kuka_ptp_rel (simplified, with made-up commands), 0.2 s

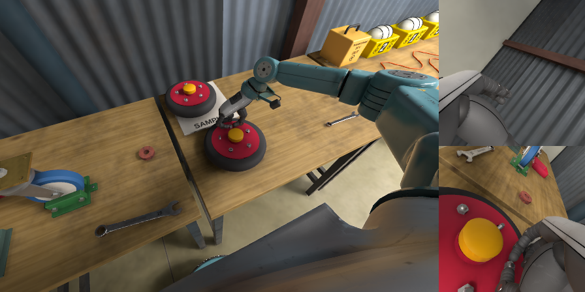R joints 71 53 -76 83 106 -57 -58, 512 -252 52, -1 -1 -100, 25 97 -1, 4, tips 19 33 106, 20 61 108, 7 44 72. L joints 32 99 20 133 34 -80 145, 434 438 631, 100 -9 2, -8 -96 -26, 96, tips 15 12 123, 21 -106 124, 4 -106 125. Torso joints 309. Base. Head -25 54. Camera 134 -31 535, 53 -25 -81, -42 -91 0

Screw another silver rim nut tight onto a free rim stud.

R: PTP_REL {A1 3.12, A2 -8.36, A3 -0.66, A4 -13.99, A5 5.19, A6 -16.53, A7 -24.65}
R: GRIP(5.2)
L: PTP_REL {A1 0.16, A2 -0.21, A3 -0.03, A4 0.03, A5 -0.02, A6 -0.07, A7 -0.20}
